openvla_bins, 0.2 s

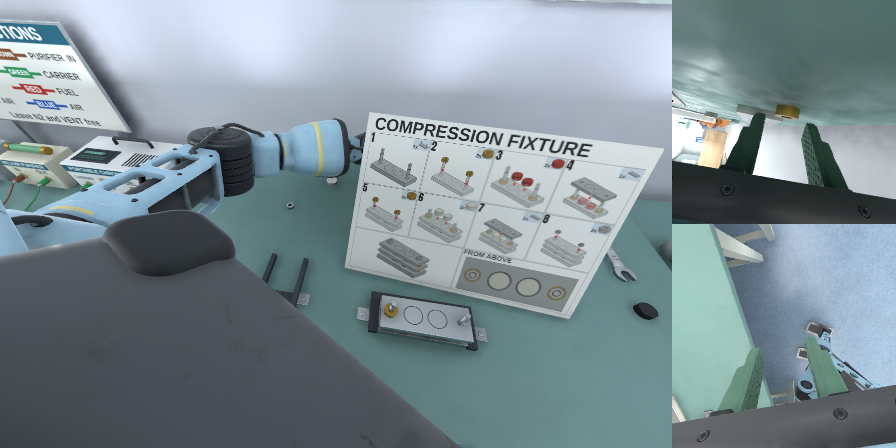R 427 298 141, 1 64 77, -17 76 -63, 41. L 244 -113 680, 84 29 46, -9 -76 64, 37. Base. Head 39 50. Camera 471, 0 -65 -76

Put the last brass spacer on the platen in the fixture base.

128 128 128 128 128 128 96 128 130 131 128 128 128 87 128 128 128 128 128
